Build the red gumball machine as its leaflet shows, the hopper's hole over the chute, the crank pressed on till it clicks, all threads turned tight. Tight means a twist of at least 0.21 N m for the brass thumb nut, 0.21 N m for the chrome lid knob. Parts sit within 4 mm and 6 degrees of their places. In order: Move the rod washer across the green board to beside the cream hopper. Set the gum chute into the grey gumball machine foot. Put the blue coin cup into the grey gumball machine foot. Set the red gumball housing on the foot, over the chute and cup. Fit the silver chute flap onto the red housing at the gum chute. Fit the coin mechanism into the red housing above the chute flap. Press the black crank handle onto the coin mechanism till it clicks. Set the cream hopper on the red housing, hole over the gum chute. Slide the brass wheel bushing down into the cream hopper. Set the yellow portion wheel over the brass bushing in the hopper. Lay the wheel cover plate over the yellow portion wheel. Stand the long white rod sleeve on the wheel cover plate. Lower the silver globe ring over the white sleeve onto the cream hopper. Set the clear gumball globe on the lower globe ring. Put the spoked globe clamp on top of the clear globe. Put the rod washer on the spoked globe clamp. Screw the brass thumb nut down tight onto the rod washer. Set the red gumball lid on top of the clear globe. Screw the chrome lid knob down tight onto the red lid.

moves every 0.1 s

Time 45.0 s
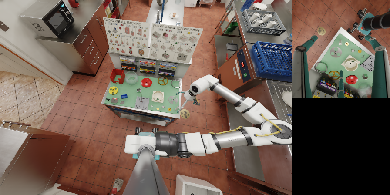C566 R582700328500600500400500506175t500404700i583548700m417548700e636608261

R498499499
R498496499e500496496
R498489499e495479495
R499480499e490461494
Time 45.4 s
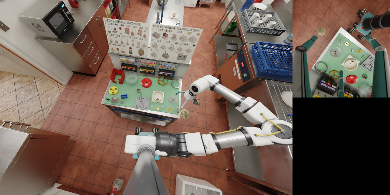C566 R582700328500600500400500506175t500404700i583548700m417548700e635607260

R499471499e487449494
R498465499e486445493
R498465499e486447494
R499467499e487451494
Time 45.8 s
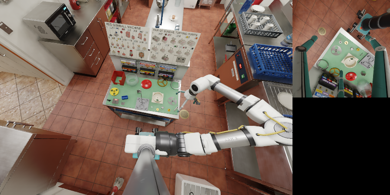C566 R582698329500600500400500506175t500404700i583548700m417548700e630598260

R499472499e488455496
R499479499e488459499
Re490470500
hold
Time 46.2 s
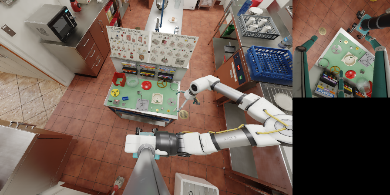C566 R582700329500600500400500506175t500404700i583548700m417548700e625591261

hold
hold
hold
hold
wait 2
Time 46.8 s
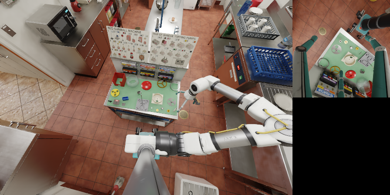C566 R582700329500600500400500506175t500404700i583548700m417548700e624589260

hold
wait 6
R489478501498485499500t500501500i499499500m501499500
R480458503497470498500t500507500i494497500m506497500
R473441505495459498500t500512500i490494500m510494500
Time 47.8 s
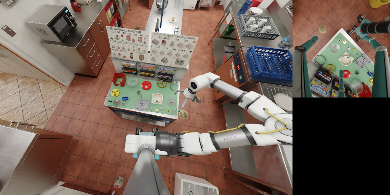C566 R579693330501600498401501487169t500409700i579545700m421545700e622588261

R470436504494455499500t500511500i490495500m510495500
R471436504494453500500t500511500i491495500m509495500
R476443503494453501500t500511500i491495500m509495500
R493471500497453503500t500511500i491494500m509494500
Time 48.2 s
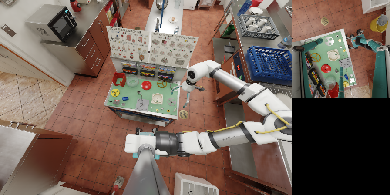C566 R571673331504600493421499439138t500425700i566538700m434538700e618583264

R510503496500453505500t500511500i491494500m509494500e532536496
R525532493503453507500t500511500i491494500m509494500
R532548492505453508500t500511500i490495500m510495500
R533554492506453508500t500511500i490495500m510495500
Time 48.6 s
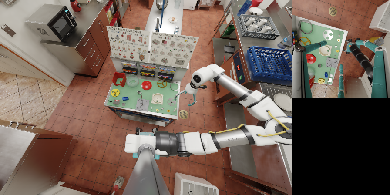C566 R579682330499600497462497407110t500440700i553531700m447531700e630597262

R529553493507456507500t500511500i490495500m510495500
R519538494505468504500t500511500i490494500m510494500
R508521496t500512500i490494500m510494500
Rt500512491i490494496m510494496
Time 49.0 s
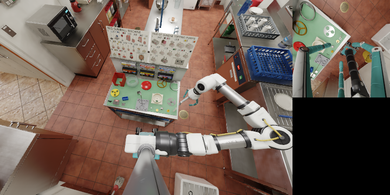C566 R584695329494600501495501400080t500455699i541524700m459524700e639616257

Rt500512480i490494485m510494485
Rt500512470i490494475m510494475
Rt500511478i490494474m510494474
Rt500511489i491495483m509495483
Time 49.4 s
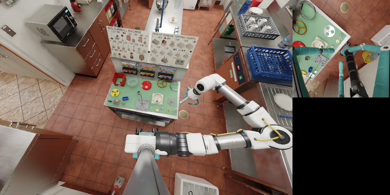C566 R584695329495600501496501400044t500472668i525514671m475514671e640616257

Rt500510498i492495493m508495493
R499498499t500511500i492496499m508495499
Rt500505500i496498500m504498500
Rt500503500i496498500m504498500
